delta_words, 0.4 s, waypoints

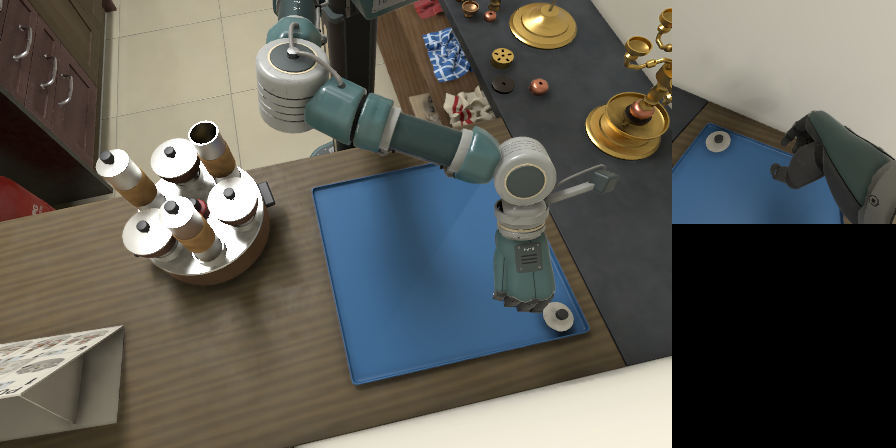R 262 639 180, 14 99 1, 7 0 -100, 19, tips 15 23 124, 15 70 125, 6 44 74, -10 40 66, -21 40 59. Base. Camera 811, -5 90 43, 100 5 0

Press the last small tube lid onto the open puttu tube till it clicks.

R right 114 down 80 near 13 ccw 4 tipright 2 close 1t499500500i500500500m500500500r500500499l500500500 B500500500
